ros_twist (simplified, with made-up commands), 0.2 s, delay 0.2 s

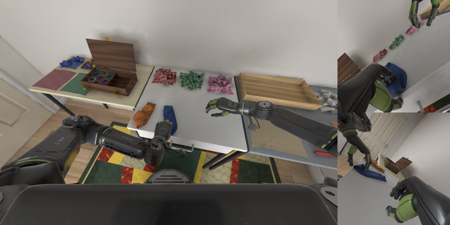R 446 -233 852, 21 44 -87, 39 78 49, 24, tips 15 27 124, 21 66 125, 4 67 125, -13 67 122, -27 68 110. L 359 2 795, 32 -7 -95, -92 21 -33, 47, tips 15 -17 125, 21 -78 126, 4 -79 126, -12 -77 122, -28 -79 109. Base. Head 0 55. Camera 93 -2 1361, 57 0 -82, 0 -100 0

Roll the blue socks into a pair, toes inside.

right_twist: {linear: {x: 0.000, y: 0.000, z: 0.000}, angular: {x: 0.00, y: 0.00, z: 0.00}}
right_gripper: {position: 0.024}
right_thumb: {thumb_x: 0.000, thumb_y: 0.000, thumb_z: 0.000}
right_index: {index_x: 0.000, index_y: 0.000, index_z: 0.000}
right_middle: {middle_x: 0.000, middle_y: 0.000, middle_z: 0.000}
right_ring: {ring_x: 0.000, ring_y: 0.000, ring_z: 0.000}
right_little: {little_x: 0.000, little_y: 0.000, little_z: 0.000}
left_twist: {linear: {x: -0.024, y: 0.003, z: -0.010}, angular: {x: -0.12, y: -0.47, z: -0.01}}
left_gripper: {position: 0.037}
left_thumb: {thumb_x: 0.000, thumb_y: -0.010, thumb_z: 0.000}
left_index: {index_x: 0.000, index_y: 0.008, index_z: 0.000}
left_middle: {middle_x: -0.001, middle_y: -0.015, middle_z: -0.002}
left_ring: {ring_x: 0.000, ring_y: 0.012, ring_z: 0.000}
left_little: {little_x: -0.001, little_y: 0.009, little_z: 0.000}
cmd_vel: {linear: {x: 0.000, y: 0.000}, angular: {z: 0.00}}
head: {pan: 0.00, tilt: 0.00}
